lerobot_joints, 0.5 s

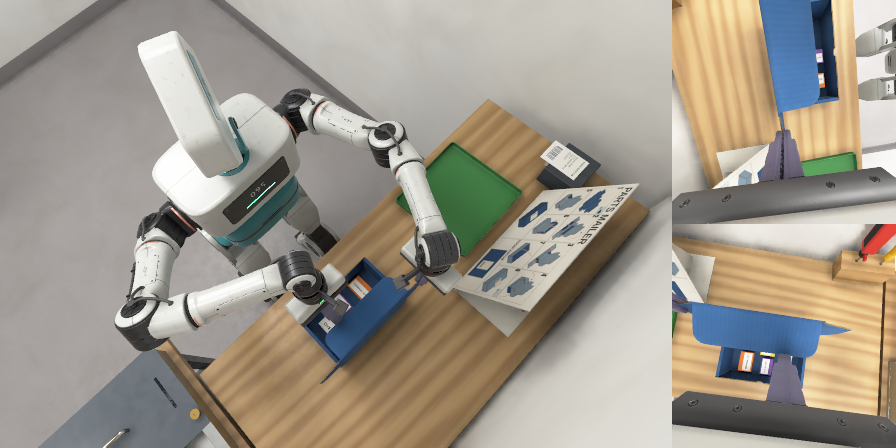R joints 128 24 -104 91 -69 86 66, 496 -90 221, 26 -1 -96, -4 -100 0, 0. L joints 110 9 -91 42 -77 107 -58, 582 123 201, -3 0 -100, -100 5 3, 2. Torso joints 286. Base. Camera 655 -132 1212, -30 20 -93, 72 69 -8
{"right_j1.pos": 128.3, "right_j2.pos": 23.8, "right_j3.pos": -104.0, "right_j4.pos": 91.2, "right_j5.pos": -69.3, "right_j6.pos": 86.2, "right_j7.pos": 66.1, "right_grip.pos": 0, "left_j1.pos": 109.9, "left_j2.pos": 8.8, "left_j3.pos": -91.5, "left_j4.pos": 41.8, "left_j5.pos": -77.0, "left_j6.pos": 106.9, "left_j7.pos": -58.0, "left_grip.pos": 1, "t1.pos": 285.7, "forward.pos": 0.0, "left.pos": 0.0, "turn_left.pos": 0.0}

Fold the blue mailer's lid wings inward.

{"right_j1.pos": 128.7, "right_j2.pos": 45.6, "right_j3.pos": -97.7, "right_j4.pos": 95.8, "right_j5.pos": -66.8, "right_j6.pos": 89.7, "right_j7.pos": 23.2, "right_grip.pos": 31, "left_j1.pos": 109.7, "left_j2.pos": 8.7, "left_j3.pos": -91.5, "left_j4.pos": 41.4, "left_j5.pos": -76.9, "left_j6.pos": 107.0, "left_j7.pos": -58.1, "left_grip.pos": 0, "t1.pos": 286.1, "forward.pos": 0.0, "left.pos": -0.1, "turn_left.pos": 0.0}
